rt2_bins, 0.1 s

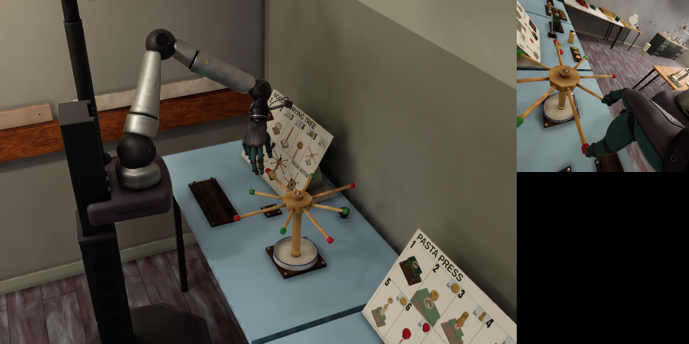R 465 -33 1054, 16 -13 -98, -60 -80 1, 91, tips 15 -6 124, 23 99 125, 6 102 125, -10 40 66, -21 39 59. Base. Camera -46 -1614 2115, 25 80 -55, 95 -30 0

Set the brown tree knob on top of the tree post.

0 144 125 130 128 130 141 72 128 131 128 128 125 128 128 125 128 128 128 128 128 128 128 128 128 128
